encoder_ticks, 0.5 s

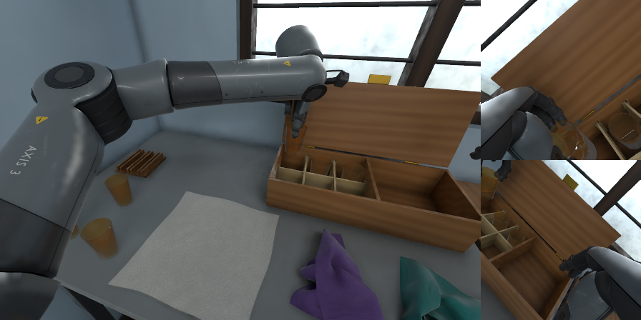R joints 74 103 -51 99 -75 72 -171, 529 -320 227, -1 0 -100, 99 17 -1, 96, tips 17 -13 122, 29 106 123, 6 107 125, -18 107 121. L joints 105 48 -83 87 79 -72 63, 688 36 187, -1 1 -100, -100 3 1, 47, tips 18 -12 123, 26 -75 125, 6 -76 124, -14 -43 56. Torso joints 446. Base. Head 17 34. Camera 135 26 439, 79 24 -56, 30 -96 0
2885,3224,1468,3173,1190,2863,105,96,17,-13,122,29,106,123,6,107,125,-18,107,121,3242,2589,1100,3034,2946,1230,2769,47,18,-12,123,26,-75,125,6,-76,124,-14,-43,56,446,0,0,2048,2244,2439

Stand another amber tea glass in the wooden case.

2885,3225,1469,3173,1191,2864,105,96,17,-13,122,29,106,124,6,107,125,-18,107,121,3231,2593,1082,3054,2931,1251,2790,32,18,-29,121,25,-65,123,6,-68,122,-13,-43,56,446,0,0,2048,2244,2439
